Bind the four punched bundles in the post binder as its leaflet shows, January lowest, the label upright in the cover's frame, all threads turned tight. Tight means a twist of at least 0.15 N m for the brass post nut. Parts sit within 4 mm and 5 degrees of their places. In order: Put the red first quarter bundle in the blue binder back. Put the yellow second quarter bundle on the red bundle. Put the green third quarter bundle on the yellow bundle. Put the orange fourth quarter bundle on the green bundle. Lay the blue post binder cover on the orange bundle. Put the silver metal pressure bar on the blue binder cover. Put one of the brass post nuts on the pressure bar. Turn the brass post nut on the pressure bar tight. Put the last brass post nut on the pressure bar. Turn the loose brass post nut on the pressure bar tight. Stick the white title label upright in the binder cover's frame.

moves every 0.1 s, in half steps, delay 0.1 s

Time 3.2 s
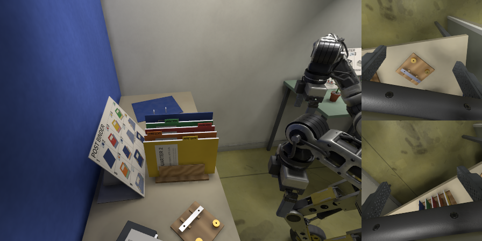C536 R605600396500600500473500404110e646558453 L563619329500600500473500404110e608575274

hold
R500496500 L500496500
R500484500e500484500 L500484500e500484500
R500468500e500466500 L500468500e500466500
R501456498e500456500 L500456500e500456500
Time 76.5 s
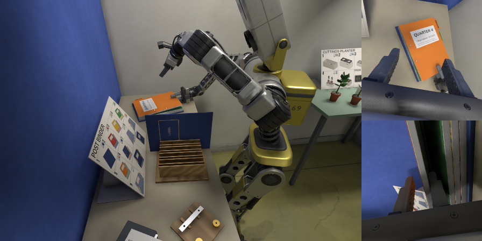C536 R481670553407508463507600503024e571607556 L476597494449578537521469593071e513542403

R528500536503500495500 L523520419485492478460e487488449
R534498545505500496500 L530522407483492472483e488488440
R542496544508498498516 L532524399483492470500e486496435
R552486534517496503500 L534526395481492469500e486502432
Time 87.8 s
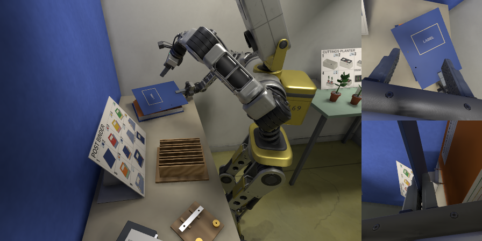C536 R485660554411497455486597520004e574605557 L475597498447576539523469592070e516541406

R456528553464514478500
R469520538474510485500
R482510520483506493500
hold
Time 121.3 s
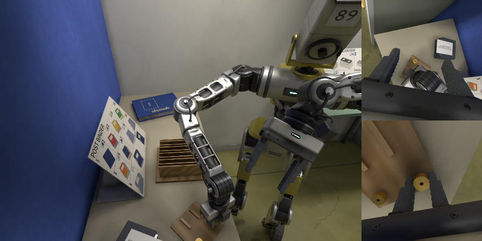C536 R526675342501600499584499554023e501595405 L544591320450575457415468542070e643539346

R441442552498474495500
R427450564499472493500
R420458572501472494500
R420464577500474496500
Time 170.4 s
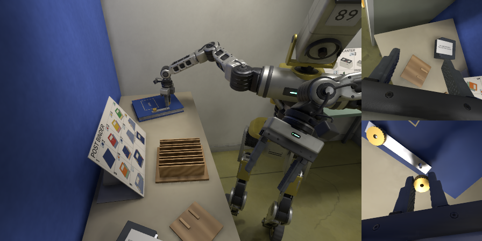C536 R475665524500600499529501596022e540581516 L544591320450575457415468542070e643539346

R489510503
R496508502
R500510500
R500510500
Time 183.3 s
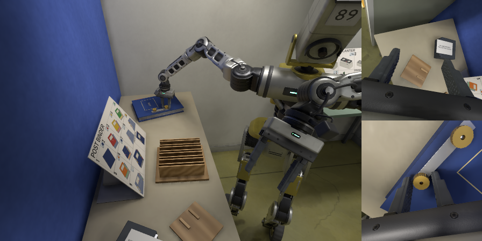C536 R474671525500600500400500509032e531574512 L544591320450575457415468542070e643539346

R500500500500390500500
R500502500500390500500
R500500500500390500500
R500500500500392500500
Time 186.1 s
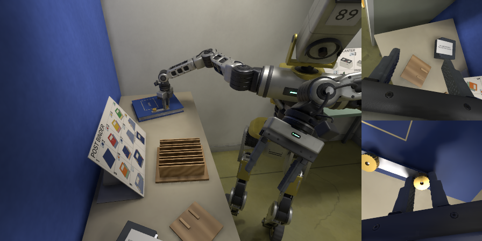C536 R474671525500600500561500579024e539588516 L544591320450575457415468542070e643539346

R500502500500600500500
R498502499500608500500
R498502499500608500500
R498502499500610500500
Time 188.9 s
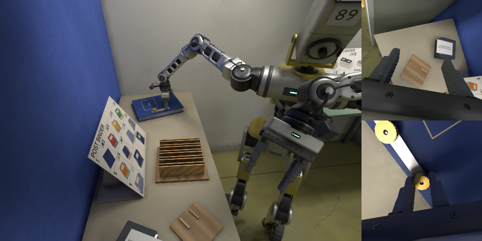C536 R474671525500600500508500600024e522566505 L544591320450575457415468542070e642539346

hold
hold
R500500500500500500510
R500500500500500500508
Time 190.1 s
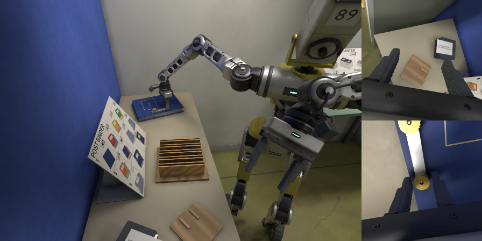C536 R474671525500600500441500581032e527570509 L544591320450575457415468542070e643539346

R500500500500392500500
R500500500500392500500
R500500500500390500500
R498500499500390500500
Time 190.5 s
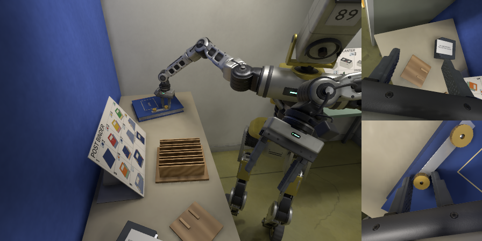C536 R474671525500600500402500521032e530573511 L544591320450575457415468542070e643539346

R499500502500390500500
R500500500500390500500
R500500500500390500500
R500500500500390500500
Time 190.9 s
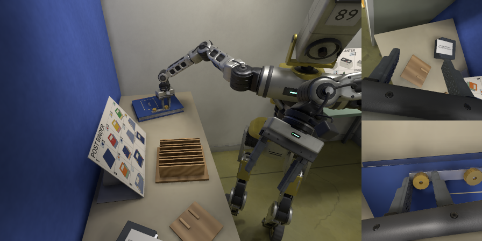C536 R474671525500600500419500442032e533577513 L544591320450575457415468542070e643539346

R500500500500390500500
R500500500500390500500
R500500500500392500500
R500500500500392500500
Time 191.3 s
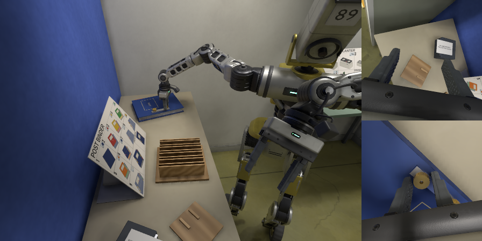C536 R474671525500600500489500401032e536581515 L544591320450575457415468542070e643539346

R500500500500390500500
R500500500500390500500
R500500500500390500500
R500500500499390502500
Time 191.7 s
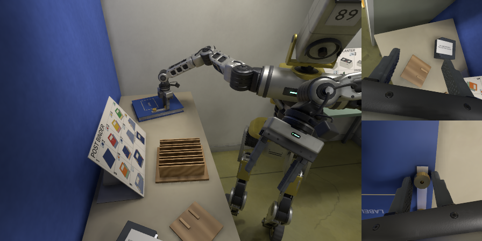C536 R474671525500600500573500432032e538585515 L544591320450575457415468542070e643539346

R500500500500390500500
R500500500500390500500
R500502500500390500500
R500500500500390500500
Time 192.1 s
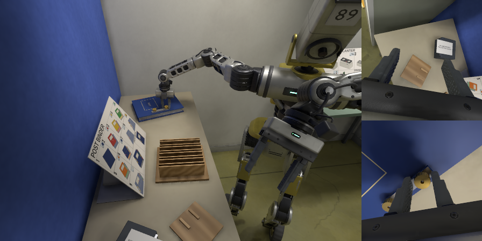C536 R474671525500600500600500508032e539587516 L544591320450575457415468542070e643539346

R500500500500390500500
R500500500500390500500
R500500500500398500500
R500500500499436502500
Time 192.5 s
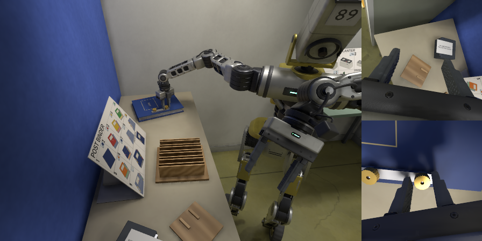C536 R474671525501600500563500578032e539588516 L544591320450575457415468542070e643539346

hold
hold
R500500500500500500468
hold
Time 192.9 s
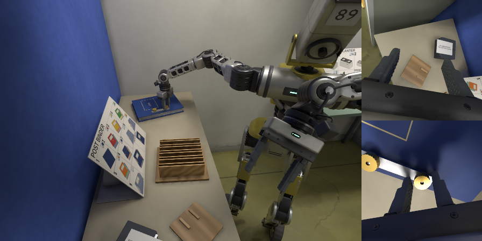C536 R474671525500600500555500584032e540589516 L544591320450575457415468542070e643539346

R500502500
hold
R500502500500508500500
R500502500500546500500e494488499
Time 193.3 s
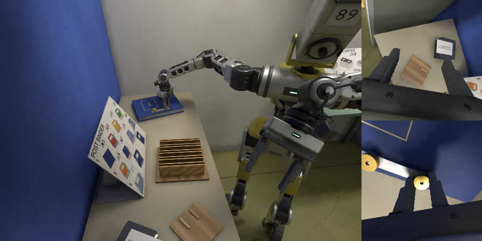C536 R474671525500600500555500583023e540589516 L544591320450575457415468542070e643539346

R500502500500588500500
R500502500500606500500
R498502499500608500500
R498502499500610500500
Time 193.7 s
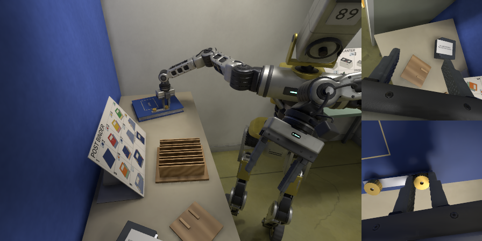C536 R474671525500600500597500524023e539586516 L544591320450575457415468542070e642538346

R498502499500610500500
R498502499500610500500
R498502499498610499500
R498502499498610499500
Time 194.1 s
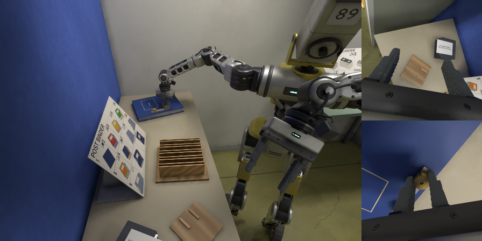C536 R474671525500600500583500444022e538584516 L544591320450575457415468542070e642538346

R498502499500610500500
R498502499500610500500
R498502499500608500500
R498500499500608500500
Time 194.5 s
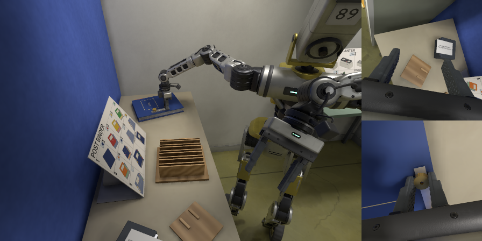C536 R474671525500600500515500401022e537582515 L544591320450575457415468542070e642538346

R497500501500610500500
R497500501500610500500
R497500501500610500500
R497500501500610500500e484478491
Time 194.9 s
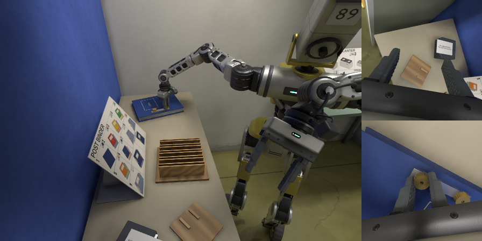C536 R474671525500600500437500423022e535579514 L544591320450575457415468542070e642538346

R497500501500610500500
R497500501500610500500
R497500501500610500500
R497500501500608500500
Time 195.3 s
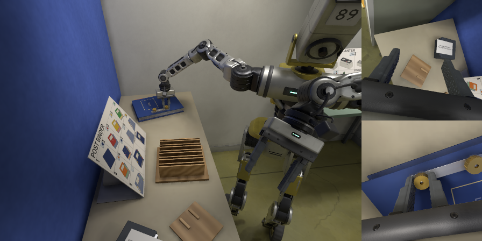C536 R474671525500600500400500495022e532575512 L544591320450575457415468542070e642539346

R497500501500608500500
R497500501500610500500
R499500502500610500500
R500500500500610500500
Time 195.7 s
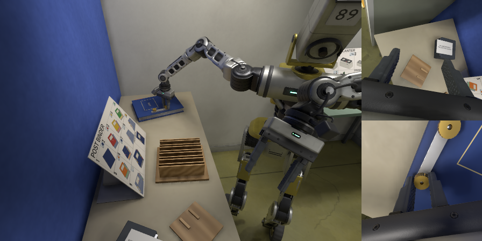C536 R474671525500600500428500570022e528571510 L544591320450575457415468542070e643539346

R500500500500610500500
R498500499500610500500
R498500499500602500500
R500500500500564500500
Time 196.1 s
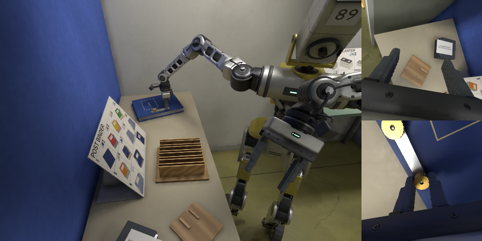C536 R474671525500600500492500600022e525568507 L544591320450575457415468542070e642539346

hold
hold
hold
R498500499500500500510
hold
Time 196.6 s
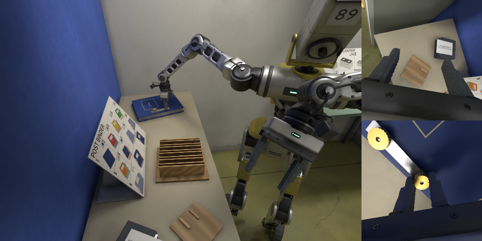C536 R474671525500600500511500599022e524567506 L544591320450575457415468542070e642539346

R500498500
hold
R501500503500476500500
R500500500500434500500
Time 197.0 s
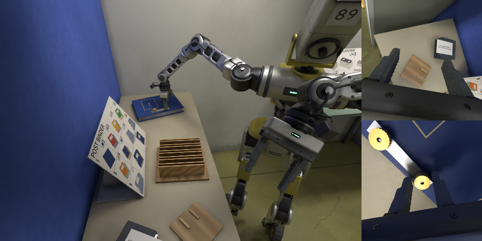C536 R474671525500600500511500599032e524567506 L544591320450575457415468542070e642539346

R498500499500406500500
R500500500500398500500
R502500501500398500500
R500500500500396500500
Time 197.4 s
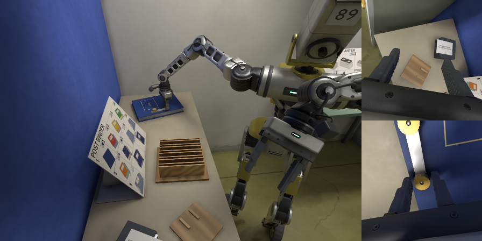C536 R474671525500600500443500582032e528571510 L544591320450575457415468542070e642539346

R500500500500396500500
R500500500500398500500
R500500500500398500500
R500500500500396500500
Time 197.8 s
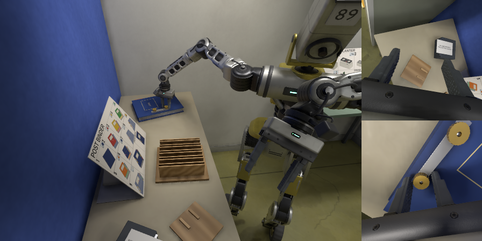C536 R474671525500600500402500518032e532575512 L544591320450575457415468542070e642539346

R500500500500396500500e506514506
R500500500500396500500
R500500500500396500500
R500500500500398500500
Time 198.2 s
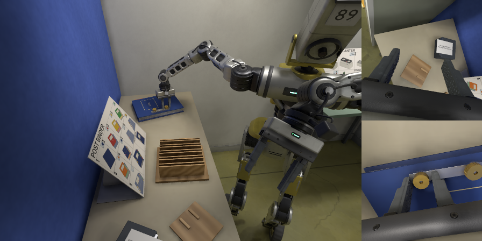C536 R474671525500600500418500443032e534578514 L544591320450575457415468542070e643539346

R500500500500398500500
R500500500500396500500
R500502500500396500500
R498500499500396500500
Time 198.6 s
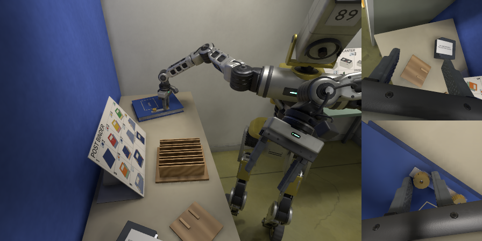C536 R474671525500600500482500402032e536582515 L544591320450575457415468542070e643539346

R500500500500396500500
R500500500502396501500
R500500500500398500500
R500500500500398500500
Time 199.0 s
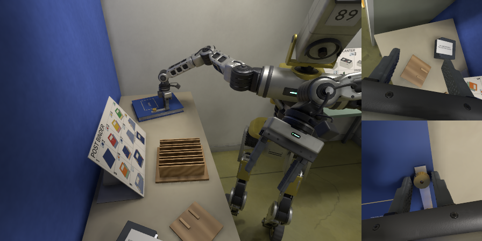C536 R474671525500600500557500418032e538584515 L544591320450575457415468542070e643539346

R500500500500396500500
R500500500500396500500
R500500500500396500500
R500500500500396500500
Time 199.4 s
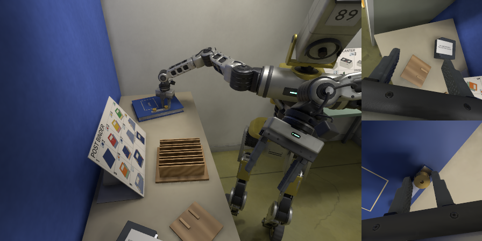C536 R474671525500600500596500473032e539586516 L544591320450575457415468542070e643539346

R500500500500420500500
R500500500500462500500
hold
hold
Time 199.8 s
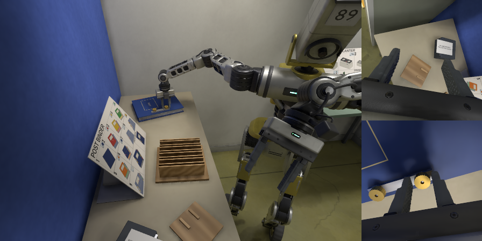C536 R474671525500600500596500528032e539587516 L544591320450575457415468542070e643539346

R500502500500500500468
hold
hold
hold
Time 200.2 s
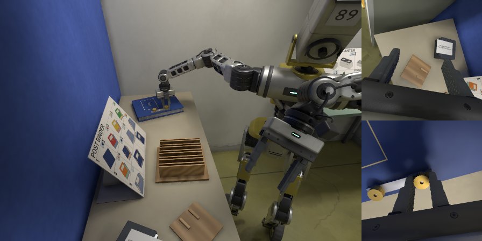C536 R474671525501600500596499529024e539587516 L544591320450575457415468542070e643539346

R498500499499526502500
R498500499499568502500
R498500499500596500500
R498500499500604500500e491488500
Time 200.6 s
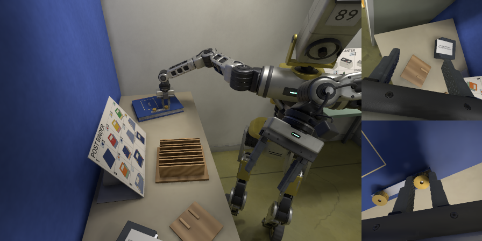C536 R474671525500600500600500505024e539587516 L544591320450575457415468542070e643539346

R498500499500606500500
R498500499500608500500
R498500499500608500500
R498500499500606500500
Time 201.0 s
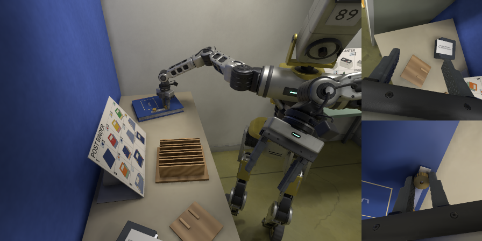C536 R474671525500600500565500424024e538584515 L544591320450575457415468542070e643539346

R498500499500606500500
R498500499500606500500
R498500499500608500500
R498500499500608500500e485480494
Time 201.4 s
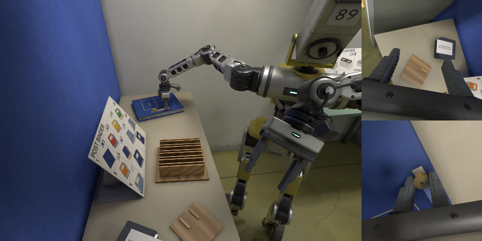C536 R474671525500600500501500400024e537582515 L544591320450575457415468542070e643539346

R498500499500606500500
R498500499500606500500
R498500499500606500500
R498500499498606499500
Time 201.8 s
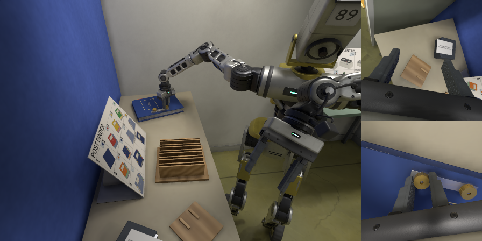C536 R474671525499600500428500430024e535578514 L544591320450575457415468542070e643539346

R498500499498608499500
R498500499500608500500
R498500499500608500500
R498500499500608500500
